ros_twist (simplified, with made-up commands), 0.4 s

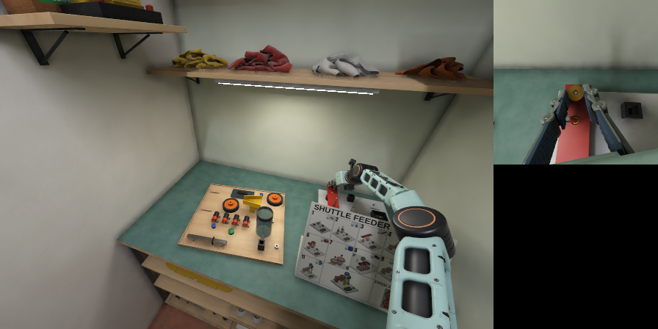R 882 -32 108, 61 19 -77, 30 -95 0, 28. Base. Camera 3 165 756, 78 28 -56, 33 -94 0

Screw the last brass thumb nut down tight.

twist: {linear: {x: -0.001, y: 0.006, z: 0.000}, angular: {x: -0.01, y: 0.00, z: -0.29}}
gripper: {position: 0.000}
cmd_vel: {linear: {x: 0.000, y: 0.000}, angular: {z: 0.000}}
